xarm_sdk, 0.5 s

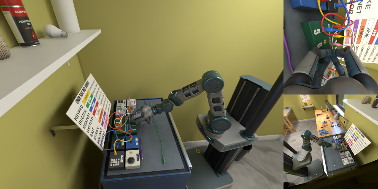R 685 -97 1033, 84 -25 -48, 13 -77 62, 5, tips 0 -11 158, 13 0 156, 0 12 156, -12 0 158. Base. Camera 771 561 1676, -19 -81 -55, -97 23 -1
arm.set_servo_cartesian([685.4, -96.9, 1032.6, 127.9, -38.1, 47.7])
arm.set_gripper_position(26)
arm.move_thumb(0.0, -11.4, 158.3)
arm.move_index(13.0, 0.0, 156.3)
arm.move_middle(0.0, 12.5, 156.3)
arm.move_ring(-11.7, 0.0, 158.3)
base.move(0.0, 0.0, 0.0)

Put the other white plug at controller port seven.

arm.set_servo_cartesian([685.2, -96.7, 1030.6, 128.4, -37.9, 47.4])
arm.set_gripper_position(76)
arm.move_thumb(0.0, -16.9, 158.7)
arm.move_index(19.2, 0.0, 156.5)
arm.move_middle(0.0, 18.8, 156.5)
arm.move_ring(-18.1, 0.0, 158.6)
